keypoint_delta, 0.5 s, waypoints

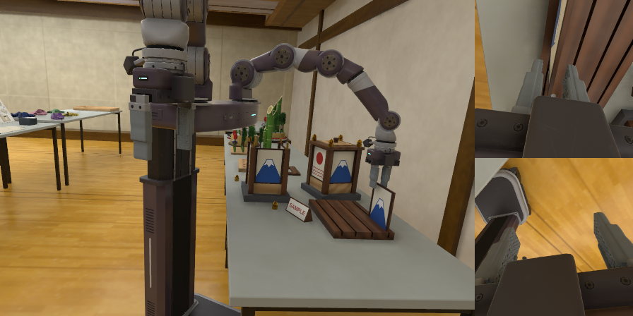R -115 94 479, 0 100 0, -45 0 -90, 94. L 509 286 975, 0 100 0, -100 0 -5, 28. Base. Camera 443, 1 22 98, 100 -5 0

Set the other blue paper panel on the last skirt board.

R500500500 L500503500528500501473500498 B500500500
